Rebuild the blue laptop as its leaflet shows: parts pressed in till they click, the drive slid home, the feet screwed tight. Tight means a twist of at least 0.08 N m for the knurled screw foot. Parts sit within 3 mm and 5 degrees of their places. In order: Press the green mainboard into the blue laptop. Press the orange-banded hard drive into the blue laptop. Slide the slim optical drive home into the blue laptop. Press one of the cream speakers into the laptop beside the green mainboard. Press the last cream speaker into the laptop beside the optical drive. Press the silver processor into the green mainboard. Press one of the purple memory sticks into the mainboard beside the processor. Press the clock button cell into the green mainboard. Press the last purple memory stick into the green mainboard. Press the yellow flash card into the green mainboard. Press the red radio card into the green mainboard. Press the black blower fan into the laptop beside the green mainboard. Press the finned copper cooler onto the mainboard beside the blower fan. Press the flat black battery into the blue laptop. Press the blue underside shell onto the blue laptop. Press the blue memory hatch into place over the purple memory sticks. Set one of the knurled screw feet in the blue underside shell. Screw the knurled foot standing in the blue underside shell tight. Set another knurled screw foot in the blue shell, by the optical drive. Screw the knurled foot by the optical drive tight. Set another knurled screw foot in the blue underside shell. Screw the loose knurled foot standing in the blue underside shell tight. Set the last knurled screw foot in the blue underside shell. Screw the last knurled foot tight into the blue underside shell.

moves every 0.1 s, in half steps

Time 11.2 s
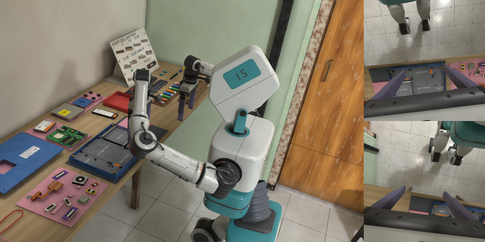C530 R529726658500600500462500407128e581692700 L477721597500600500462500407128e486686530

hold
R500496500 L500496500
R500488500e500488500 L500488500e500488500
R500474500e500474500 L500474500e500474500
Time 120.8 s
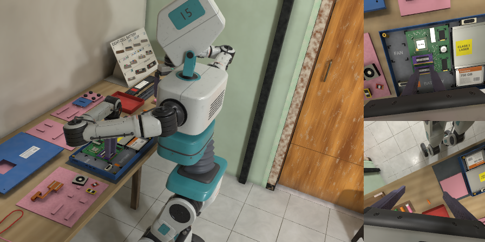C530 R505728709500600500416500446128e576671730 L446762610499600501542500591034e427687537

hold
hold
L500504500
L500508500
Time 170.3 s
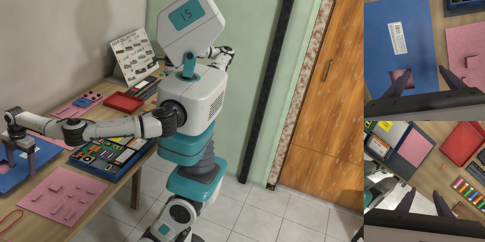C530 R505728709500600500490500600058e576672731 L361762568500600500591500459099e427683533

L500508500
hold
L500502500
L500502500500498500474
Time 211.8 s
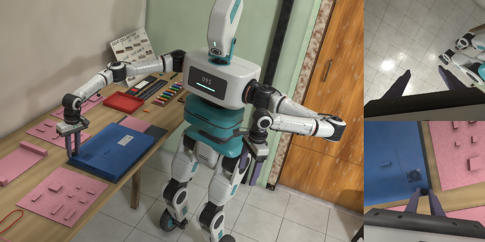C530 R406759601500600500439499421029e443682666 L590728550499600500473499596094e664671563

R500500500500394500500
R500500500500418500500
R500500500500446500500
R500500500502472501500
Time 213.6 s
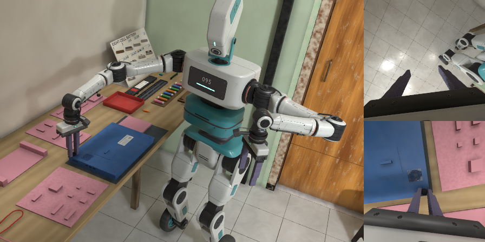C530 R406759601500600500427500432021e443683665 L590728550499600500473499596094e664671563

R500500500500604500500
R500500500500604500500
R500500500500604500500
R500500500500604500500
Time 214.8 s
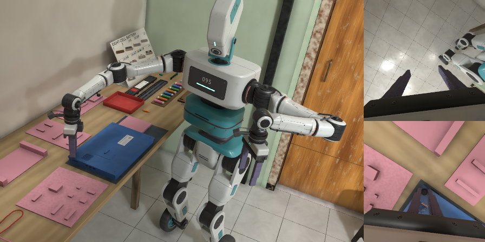C530 R406760601500600500506500600021e443683665 L590728550499600500473499596094e664671563

R498500499500604500500
R498500499500604500500
R500500500500604500500
R498500499500604500500
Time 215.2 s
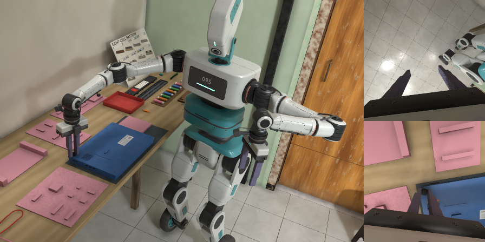C530 R406760601500600500575500566021e443683665 L590728550499600500473499596094e664671563

R500500500500606500500
R500500500500606500500
R500500500500596500500
R500498500500560500500
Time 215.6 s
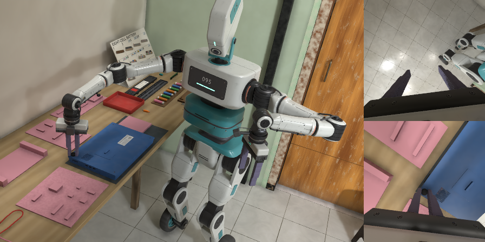C530 R406760601500600500600500495021e443684665 L590728550499600500473499596094e664671563

R500498500500522500500
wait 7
R500496500500500500515
R500496500500500500508
hold
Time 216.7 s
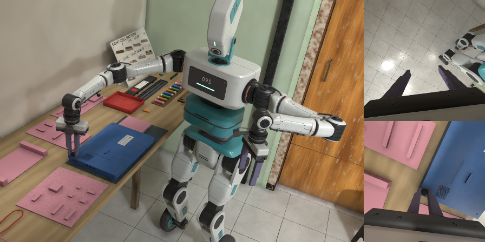C530 R406760601500600500599500486021e443684665 L590728550499600500473499596094e664671563

hold
hold
hold
R500502500500474500500
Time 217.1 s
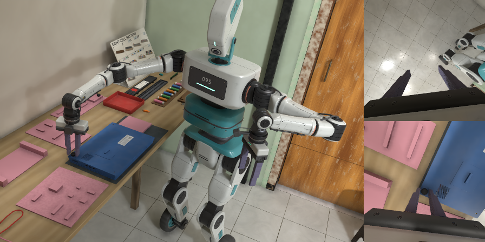C530 R406759600500600500599500486029e443684665 L590728550499600500473499596094e664671563

R500502500500430500500
R500502500500400500500
R500500500500392500500
R500500500500390500500
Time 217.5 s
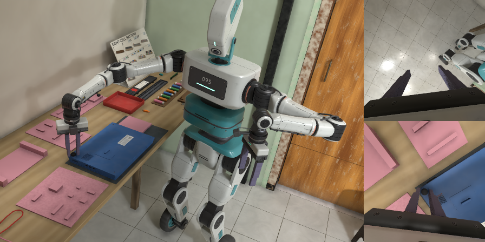C530 R406759601500600500587500549029e443684665 L590728550499600500473499596094e664671563

R500500500500390500500
R500500500500390500500
R500500500500390500500
R500500500499390502500
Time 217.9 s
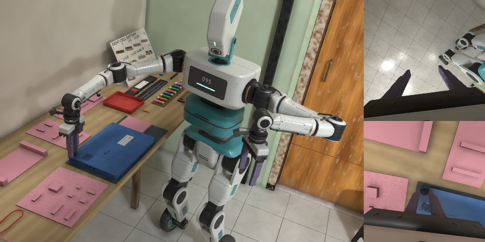C530 R406759601500600500522500598029e443683665 L590728550499600500473499596094e664671563

R500500500499390502500
R500500500500390500500
R498500499500392500500
R498500499500392500500
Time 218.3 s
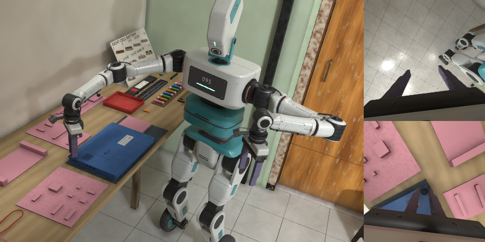C530 R406759601500600500443500582029e443683665 L590728550499600500473499596094e664671563

R500500500500390500500
R500500500500390500500
R500498500500390500500
R500498500500390500500
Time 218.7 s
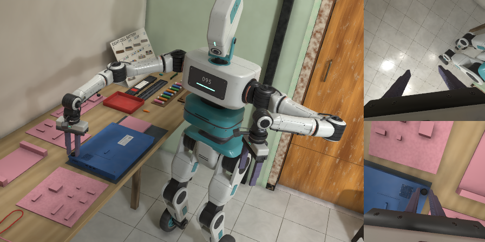C530 R406759601500600500401500513029e443683666 L590728550499600500473499596094e664671563

R500500500500390500500
R500500500500390500500
R500500500500390500500
R500500500500390500500
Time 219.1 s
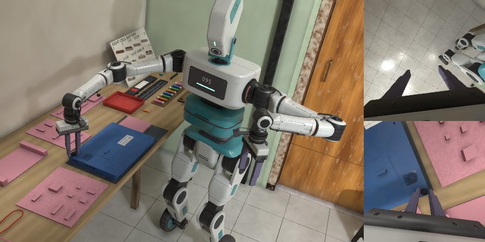C530 R406759601500600500424499435029e443683666 L590728550499600500473499596094e664671563

R500500500500390500500
R500500500500406500500
R500500500502432501500
R500500500502458501500
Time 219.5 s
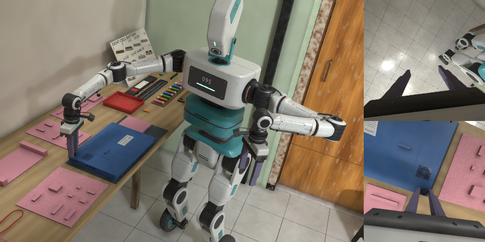C530 R406759601500600500483500401029e443682666 L590728550499600500473499596094e664671563

hold
hold
R500500500500500500500
R500500500500500500481
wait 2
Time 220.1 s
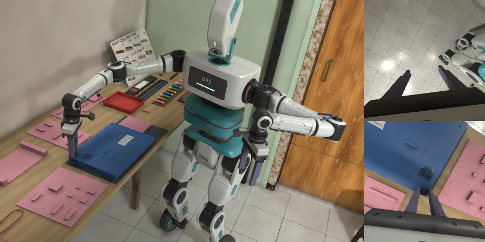C530 R406759600500600500491500400029e443682665 L590728550499600500473499596094e664671563

hold
hold
hold
R500500500500524500500
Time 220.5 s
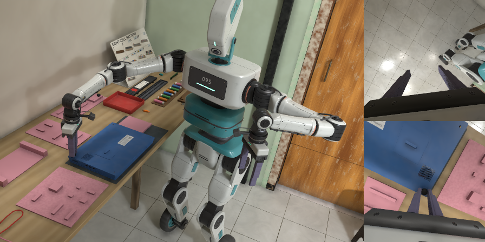C530 R406759601500600500488500401021e443682665 L590728550499600500473499596094e664671563

R500500500500566500500
R500500500500594500500
R500500500500602500500
R500500500500604500500
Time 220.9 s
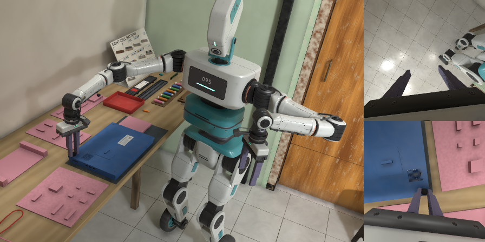C530 R406759601500600500427500431021e443683665 L590728550499600500473499596094e664671563

R500500500498604499500
R500500500498604499500
R500500500500606500500
R500500500500606500500
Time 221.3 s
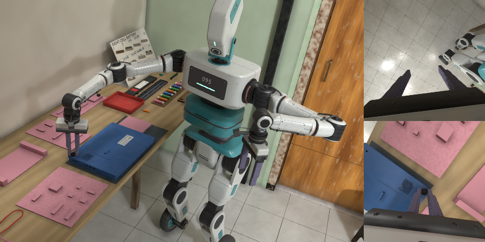C530 R406759601500600500400500504021e443683666 L590728550499600500473499596094e664671563

R500500500500604500500e499494498
R500500500500604500500
R500500500500604500500
R500500500500604500500
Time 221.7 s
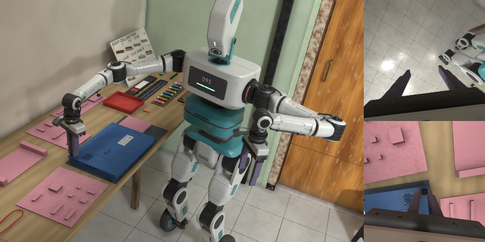C530 R406759601500600500432500574021e443682666 L590728550499600500473499596094e664671563

R500500500500604500500
R500500500500604500500
R500500500500604500500
R500500500500604500500
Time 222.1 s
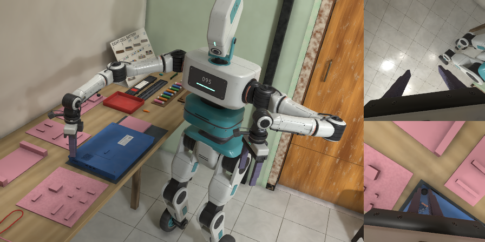C530 R406759601500600500505500600021e443683666 L590728550499600500473499596094e664671563

R500500500500606500500
R500500500500606500500
R500500500500604500500
R500500500500604500500
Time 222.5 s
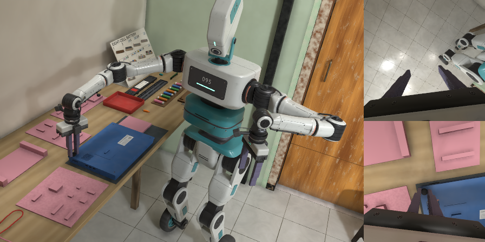C530 R406759601500600500575500566021e443683666 L590728550499600500473499596094e664671563

R500500500500604500500
R500500500500604500500
R500500500500604500500
R500500500500582500500
